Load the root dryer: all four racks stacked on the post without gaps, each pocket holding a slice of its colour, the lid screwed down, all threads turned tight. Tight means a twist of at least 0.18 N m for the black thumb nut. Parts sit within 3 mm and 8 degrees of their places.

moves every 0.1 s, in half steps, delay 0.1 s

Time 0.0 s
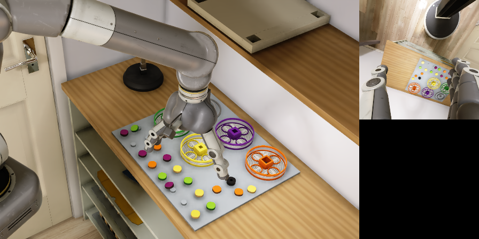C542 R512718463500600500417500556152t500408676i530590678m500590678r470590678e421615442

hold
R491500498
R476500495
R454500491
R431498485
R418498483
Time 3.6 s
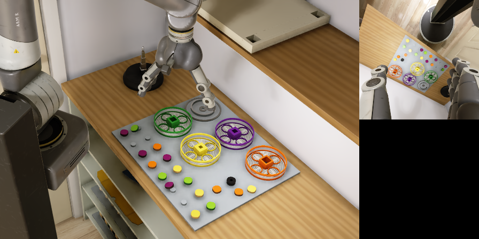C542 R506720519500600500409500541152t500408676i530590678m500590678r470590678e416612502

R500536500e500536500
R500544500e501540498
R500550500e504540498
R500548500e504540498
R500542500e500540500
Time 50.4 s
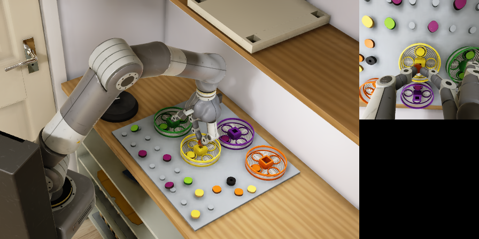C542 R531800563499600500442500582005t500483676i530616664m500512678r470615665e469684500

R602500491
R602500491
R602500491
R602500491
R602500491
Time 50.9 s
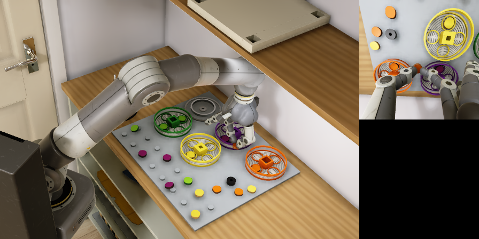C542 R559800560499600500442500581005t500483676i530616664m500512678r470611667e485697503

R600500490e554566515
R597504491
R592508491
R568514496
R540518497
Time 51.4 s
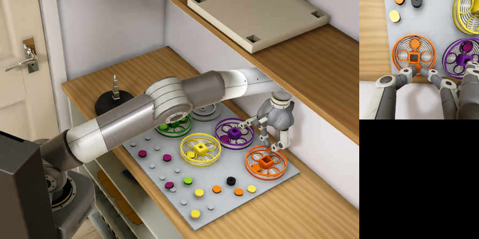C542 R586801558499600500442500582005t500483676i530616664m500512678r470611667e500717509

R518512499
hold
hold
hold
R499520502
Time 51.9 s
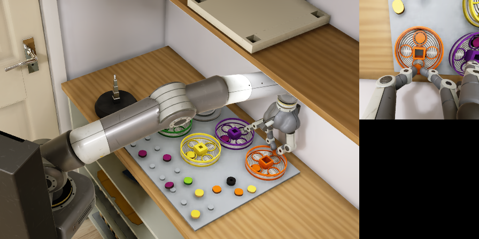C542 R590803557500600500442500582005t500483676i530616664m500512678r470611667e503723512

R496538505
R498536503
R500520500i500501499
R500508500t500502499i500503498m500498499r500503498
R500502500t500499500i500505496m500503500r500509493
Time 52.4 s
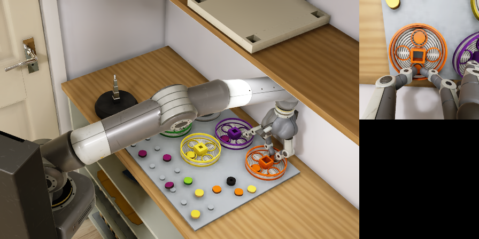C542 R589811558500600500442500582005t500483676i530616665m500512678r470611667e504725512

Rt500497500i500509492m500506500r500513490
R498500499t500496500i500506495m500506500
Ri500504496r500506495
Ri500504496
R500498500i500503497
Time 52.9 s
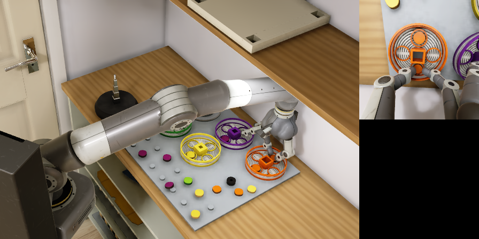C542 R589811558500600500442500582014t500480676i530622660m500518678r470625657e504725512

R500490500i500505496
R498480499500502500500i500503497
R491464486500510500500i500503497
R480454470500518500500i500501499
R465458446500524500500
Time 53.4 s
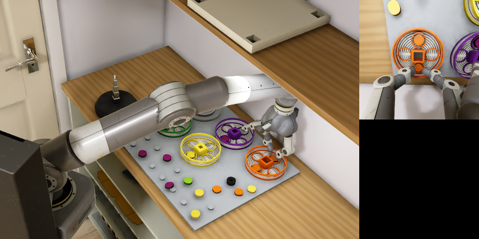C542 R588806557500600500445500583015t500480676i530624657m500518678r470624658e502722511

R453474427500528500500
R448486416500530500500e455430431
R447496415502530501500
R447506420502528501500
R453512427500528503500
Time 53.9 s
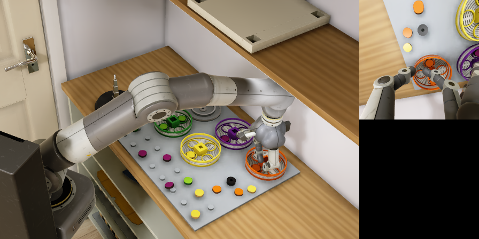C542 R574800535501600500472500596015t500480676i530625657m500518678r470624658e490703495

R467518448499522502500
R482524471499514502500
R493516490
hold
hold
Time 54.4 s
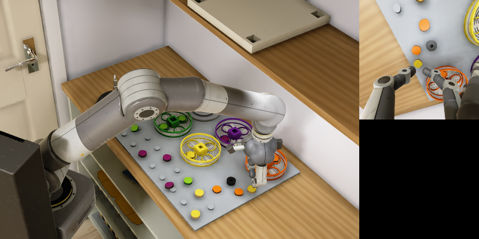C542 R568805525500600500486500599015t500480676i530625657m500518678r470624658e484696489

hold
R497524500
R496546499t500504500m500496500
R497542500t500505500m500495500
R500524500t500505500m500495500
R500510500t500505500m500495500
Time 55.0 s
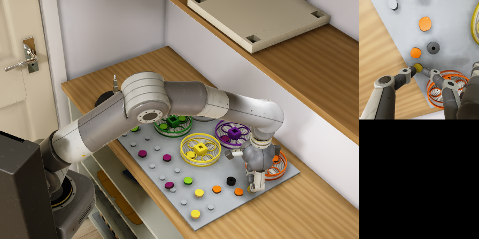C542 R567811525500600500486500599012t500481676i530625657m500517678r470624658e486699489

Rt500504500m500495500
Rt500499500m500494500
Rt500501500m500498499
Rt500503499i500496504m500495498r500498501
R500500497i500493506r500496503
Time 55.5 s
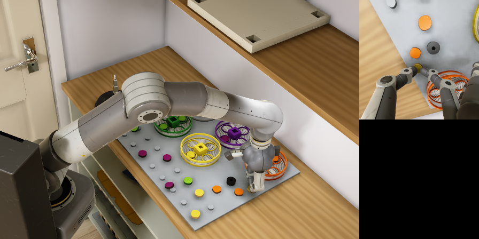C542 R568812525501600500486500599005t500484676i530625657m500512679r470624658e487699489

R498488499i500493506m500495498r500495504
R494468508500494500500
R486450519500488500500i500495504r500501499
R469452542500484500500
R456464562500482500500
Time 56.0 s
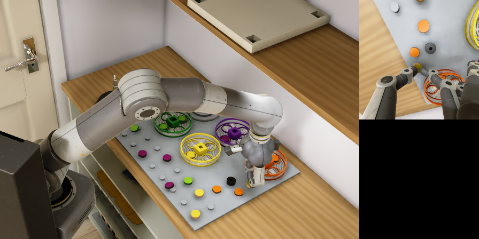C542 R567807526500600500482500598004t500484676i530618663m500512678r470614666e484696490

R450476573500480500500e480482517
R448488576500480500500
R446498575499480502500
R446498575500480503500
R446500575502480501500
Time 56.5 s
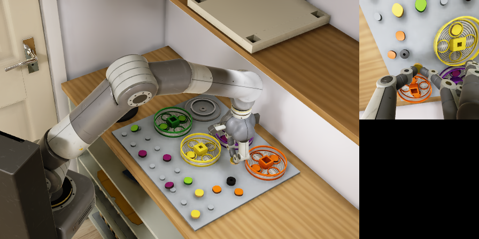C542 R554800544501600500465500594004t500484676i530615665m500512678r470613666e478691495

R447502573500480500500
R450504573500480500500
R453508565502482501500
R466514545502486501500
R482518527500492500500
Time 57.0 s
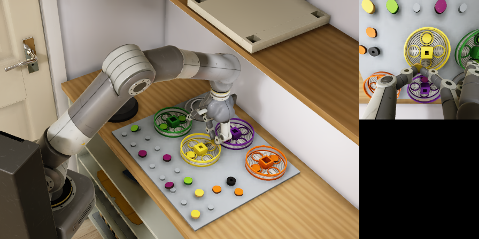C542 R538801567500600500446500584004t500484676i530614666m500512678r470613666e476690503

R493512512500496500500
R498504503
hold
hold
R502520501e512510497
